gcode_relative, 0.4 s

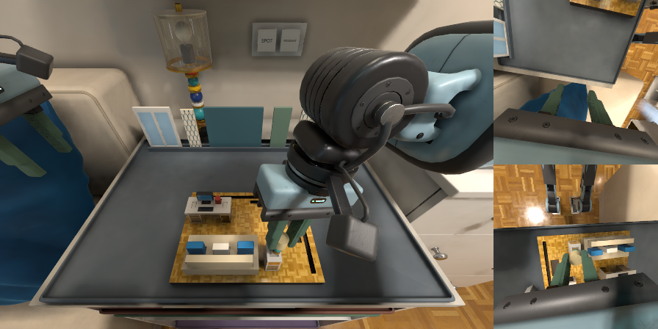R 334 -52 122, -18 18 -97, -17 96 21, 21. L 435 322 196, 1 -1 -100, -100 5 -1, 45. Base. Head 0 45. Camera 223 1 391, 71 0 -71, 0 -100 0

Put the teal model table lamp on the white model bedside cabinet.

T1 G91 G1 X-0.9 Y4.0 Z-2.1 A0.4 B0.4 C0.0 S18.7
